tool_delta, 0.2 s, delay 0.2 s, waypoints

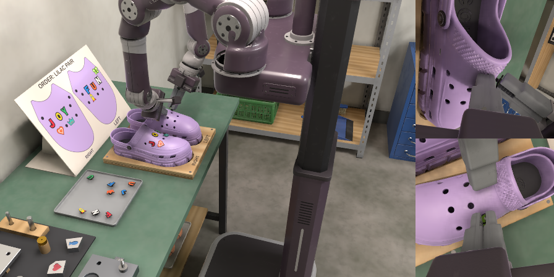R -133 784 1302, -42 87 -25, -85 -28 45, 5. L -166 782 1254, 20 71 68, 20 -71 68, 0. Base. Camera 903, -1 58 81, 100 1 0

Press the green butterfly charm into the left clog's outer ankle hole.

R494509509506513502502 L503497505500500499501 B500500500
